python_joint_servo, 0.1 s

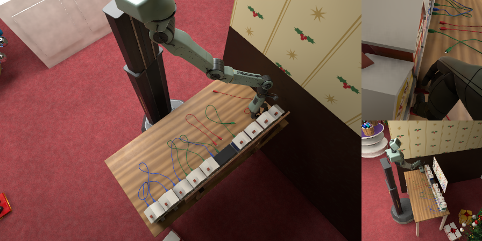R joints -34 35 40 -24 -80 165, 652 253 34, 51 17 -85, -37 -84 -39, 10, tips 22 36 129, 24 78 130, 8 52 88, -13 48 78. Torso joints 788. Base. Camera 637 -549 1485, -26 28 -92, 80 60 -4
arm.servo_j([-0.592, 0.619, 0.690, -0.426, -1.389, 2.882])
arm.gripper.move(0.010)
arm.move_thumb(0.022, 0.036, 0.129)
arm.move_index(0.024, 0.078, 0.130)
arm.move_middle(0.008, 0.052, 0.088)
arm.move_ring(-0.013, 0.048, 0.078)
torso.move(0.788)
base.move(0.000, 0.000, 0.000)

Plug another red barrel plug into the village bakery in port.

arm.servo_j([-0.595, 0.544, 0.881, -0.411, -1.494, 2.817])
arm.gripper.move(0.011)
arm.move_thumb(0.022, 0.035, 0.129)
arm.move_index(0.023, 0.078, 0.131)
arm.move_middle(0.008, 0.053, 0.090)
arm.move_ring(-0.013, 0.049, 0.079)
